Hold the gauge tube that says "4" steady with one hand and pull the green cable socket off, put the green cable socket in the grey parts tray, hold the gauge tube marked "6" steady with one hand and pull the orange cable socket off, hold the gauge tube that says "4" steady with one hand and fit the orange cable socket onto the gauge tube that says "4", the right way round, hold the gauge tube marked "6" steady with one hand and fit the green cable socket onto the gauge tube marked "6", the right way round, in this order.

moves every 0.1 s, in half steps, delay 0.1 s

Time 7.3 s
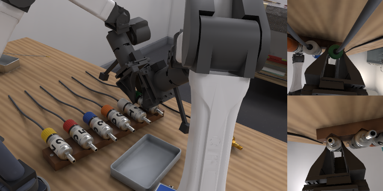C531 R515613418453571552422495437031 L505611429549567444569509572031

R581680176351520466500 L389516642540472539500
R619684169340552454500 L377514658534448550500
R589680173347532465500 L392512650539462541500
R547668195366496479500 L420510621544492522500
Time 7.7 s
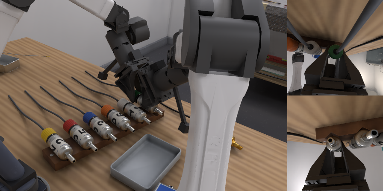C531 R515613418453571553422495437031 L504611431549567445568510573031

R520626305412492489500 L489500517517516501500
R509580408449510496500 L537492437491516492500
R508572431456516497500 L538490436482506493500
R509576427 L524494462
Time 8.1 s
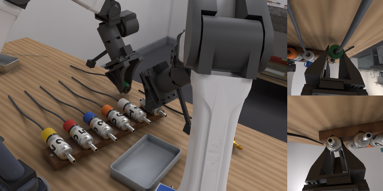C531 R516611416452571551424496435031 L497612441546576455565506576031

R512578424
hold
R508572431460508492500
R493540471480504496500
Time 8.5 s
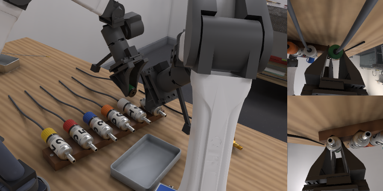C531 R516611417452571552423495436031 L500611437548573451565508575031

R481506507497500500500
R483506511
R492516504494500498516
R501518496
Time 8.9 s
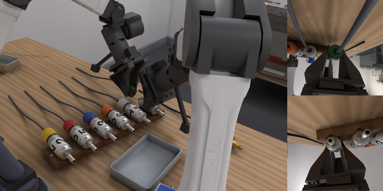C531 R513610418451570552424495435031 L500611437548573451565508575031

hold
R492514485492500501500
R494506485 L501496498
R501468480493498502500 L501456498500498500500
R513424475496498502500 L503410497
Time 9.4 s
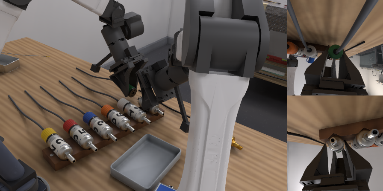C531 R515610419453570553423496437047 L500611437547573451565508575031

R530386473500498500500 L504374495503494497500
R554376473 L506362487503490497500
R580398458501500496500 L509372468501476498500
R596432442498498496500 L515392448499460502500
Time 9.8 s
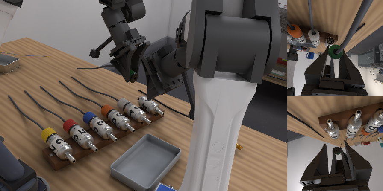C531 R519596415452572551423495436047 L500595436549573452563509577031

R591464438495498496500 L521420431496446505500
R575484445494498498500 L524444421496436505500
R551490462 L522470414496432505500
R534490479500500497500 L524482413495430503500
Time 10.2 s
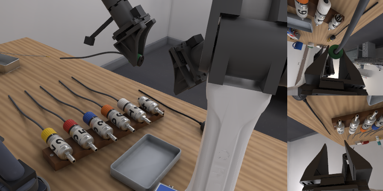C531 R535589405454574549424495436047 L504581425559574466539511592031

R518490491 L525492411495430503500
L526494413495428503500
R503492500 L528498411496428505500
L528498414497430503500
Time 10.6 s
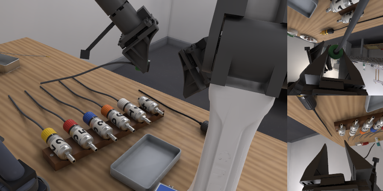C531 R539589402455575548424495436047 L508579410566575490498515599031

L525502411497430503500
L521508410496430505500
L523520410495430503500
L523534410495430503500
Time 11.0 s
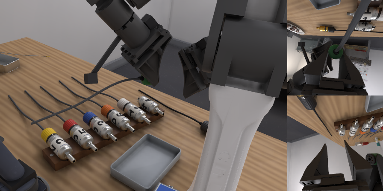C531 R539589402455575548424495436047 L512580395562577516457516589031

L520556417496436502500
L516574428497442503500
L511578444497454503500
L510572457499466502500
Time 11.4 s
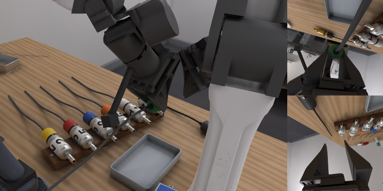C531 R539589402455575548424495436047 L515589381550579536426517566031

L506552471499478502500
L504532483500486500500
L503514490
hold
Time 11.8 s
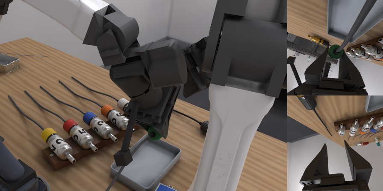C531 R539589402455575548424495436047 L516600375542580543417516553031

hold
hold
L500522506503500503500
L498546514507500504500
L494564516507502504500
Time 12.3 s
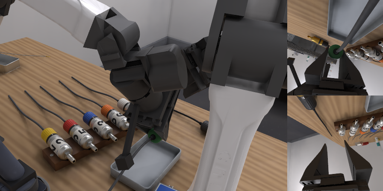C531 R539589402455575548424495436047 L516601376542580543416516551031

L495566519507502504500
L497560519507500504500
L500554516
L501544511
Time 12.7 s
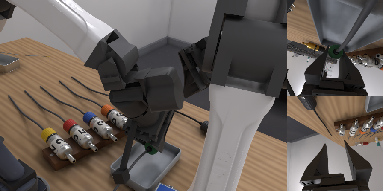C531 R539589402455575548424495436047 L515612378540579546416512553031

L500532506503500500500
L502520504
L500514506503500500510
L497514503502500501508
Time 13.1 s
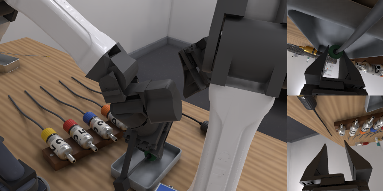C531 R539589402455575548424495436047 L516617379540578547416511553031

hold
hold
hold
hold
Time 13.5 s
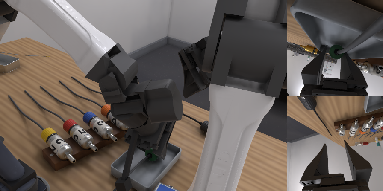C531 R539588402455575548424495436047 L517616378542578547416513553039

hold
L495464506500502503500
L498412509500506500500
L495372512500516494500
L494358516499526489500
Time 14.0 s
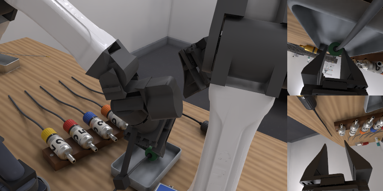C531 R539588402455575548424495436047 L516613379540579547417510554039

L482380524499542489500
L472412534502556488508
L458450543503566490500
L453476547505572491500
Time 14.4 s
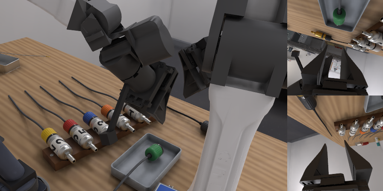C531 R539588402455575548424495436047 L513592383554576536431516570039

L451490545506572490500
L453494544505572488500
L453492544503572487500
R496494499 L453492544503572487500
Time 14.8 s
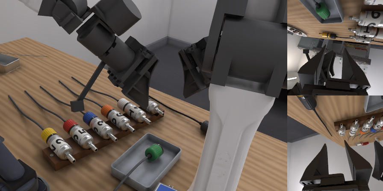C531 R539588402455575548424495436047 L505590391568572512467516593047

R460498492 L454494542503570487500
R420504483500502500500 L452496541502570488500
R386508474 L456500544502570488500
R378510471 L453504544502570488500
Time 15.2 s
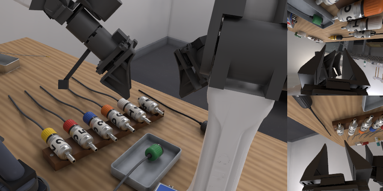C531 R533588401455575549423496436047 L498589398571568483509516598047

R380510469 L452506541502570488500
R382510469 L457506539500568487500
R394510471 L462508536499562489500
R413510474 L467510533499550489500
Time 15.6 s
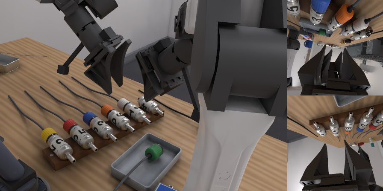C531 R512590397455575548423495436047 L489591405561565456549513586047

R439508480 L477508525499536492500
R461506488 L484506516498524493500
R478502495
L499500504
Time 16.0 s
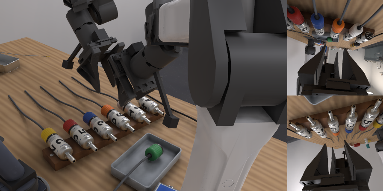C531 R500591393455575548423495436047 L484592410551563441569510571047

hold
R498500499
R497506500 L503504500501500498500
R495538509 L511530491511500491500
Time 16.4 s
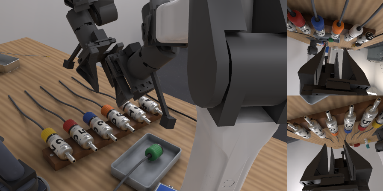C531 R499592393455575548423495436047 L484593410550562440571510570047

R490572518498500499500 L519562484520500483500
R489590522 L518582479521500484500
R490586518498500499500 L517580483516500487500
R492566509 L512564492
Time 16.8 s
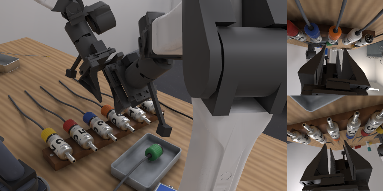C531 R497601396455576548423495436047 L486601408555563445571499570047

R496550502 L507548495505500497500
R497534500 L501534496
R497524500 L497526495
hold
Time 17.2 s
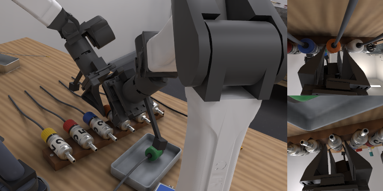C531 R497610397455575548423496436047 L488610407557563448571493570047

R498510499
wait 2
R498502499 L495510496500502503500
R497500497502502501468 L492514494502504504468
R496498499 L492514494
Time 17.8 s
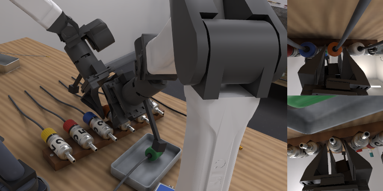C531 R496610397455575548423496436047 L488611407557564448571493570047

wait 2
R501506493497500497500 L493510499502500504500
R516538453479502490500 L477520518508494512500
R534574403456506481500 L461530537515488520500
R553604353431508473500 L441540555521482531500
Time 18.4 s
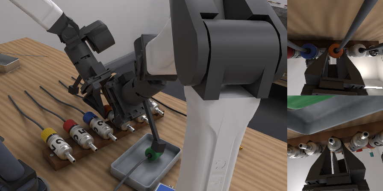C531 R496611397456576548423496436030 L487612407556565449572493569031

R574628303409514465500 L421548575526474540500
R607642258388532450500 L394558601532454558500
R632652219370542440500 L373564620535442571500
R605646207371510452500 L388558599536468556500
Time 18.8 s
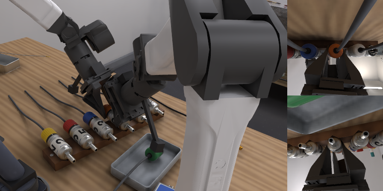C531 R498612396459577548421496439030 L487612409557567451570493572031

R578640202372482463500 L403554575536492541500
R609642202368508452500 L385560597536470554500
R639642204363544439500 L370568621533440570500
R616642198363522448500 L385562599534460560500
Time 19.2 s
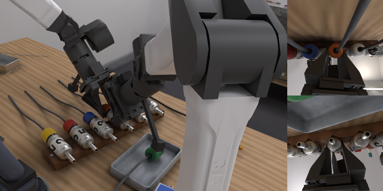C531 R497612396457577547423497436030 L486612409556567452571491570031

R589642186367486459500 L402554577536488544500
R617642183362510447500 L390554593537470552500
R647644182357546434500 L382554615537442562500
R623644177358524446500 L406542599535460548500
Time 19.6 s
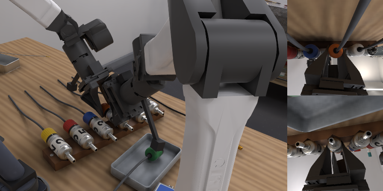C531 R497613397457577547424497435030 L485612410556568452571491570031

R595642170361488457500 L429528579538488529500
R625644168356512444500 L419530599537470537500
R656644169351546432500 L411534624535444548500
R630642165350524442500 L433524608535460532500
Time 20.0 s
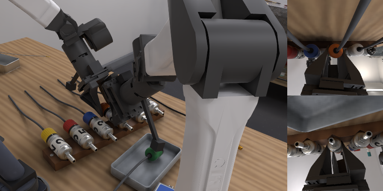C531 R497613397456576548424497435030 L485612410556568453570491571031

R603640160354490453500 L452512588538490517500
R631640158349512441500 L436518611539470528500
R663640169349552428500 L418526638535440542500
R642636222368554439500 L430526624529442540500
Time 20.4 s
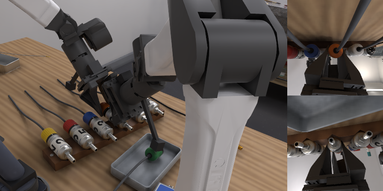C531 R497613397456576548424497435030 L485612410556568453570491571031

R606624281397532455500 L448522590527466528500
R562600351432504469500 L489508519515504504500
R530574405459492481500 L520494464499526489500
R526574413462494483500 L519492469496522489500
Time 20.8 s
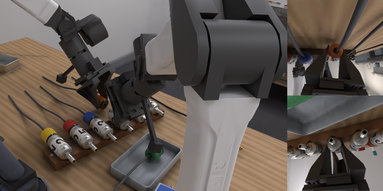C531 R497611397458576549420494440030 L481614420556575465561491578031

R528574414 L511496481
hold
R529574412
R529574412
R529570419460504485500
R511546452475500492500
R499522486488498498516
R498516493493498499500
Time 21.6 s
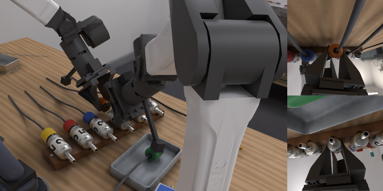C531 R496611397456575549423496437030 L482613416556573460566490574031

R498516493
hold
R501510490493498499500 L504494498
R501470496497498500500 L504466501
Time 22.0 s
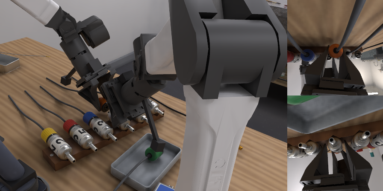C531 R496611398456575549423496436046 L482613416556573460566490574031

R506428502500498500500 L505432504500500497500
R526402519505498504500 L508408506
R553400539510500506500 L511400509502502494500
R583428557515500510500 L521410518501504493500
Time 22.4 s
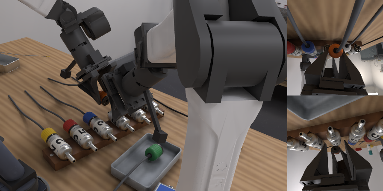C531 R497602398455575548424495436046 L482605417555573460566491574031

R598456564517500511500 L534422528499504492500
R593478560515500510500 L555442541499506489500
R578492550511500509500 L571464552499508483500
R555498534 L580492557500510482500
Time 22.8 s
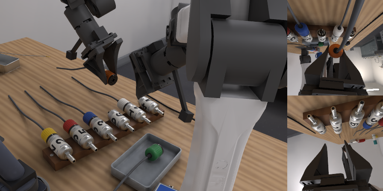C531 R512593408451568554424496436046 L487592421557571458567488573031

R537500521503500505500 L576514556500510482500
R521500510 L557532540499508486500
L539542525
L522536514500504494500
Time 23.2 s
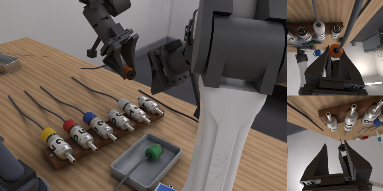C531 R520593412449565556424496436046 L499593429561565455570483569031

L515526513
L510514506501502496500
L506508502
hold
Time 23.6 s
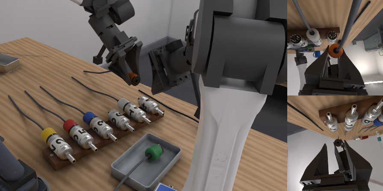C531 R520593412449565556424496436046 L502598431562564454571481568031

hold
R490534515497500500500 L503526500505502507500
R478568526 L503550500510502513500
R478588526496502502500 L502564501514502517500
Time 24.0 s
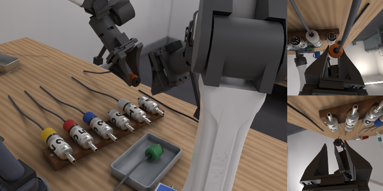C531 R519595414449565556424495436046 L502600431560566455571481568031

R480586515 L503562497513502516500
R489566507 L504548495509500511500
R496548502 L507532495
R500532500 L505518497
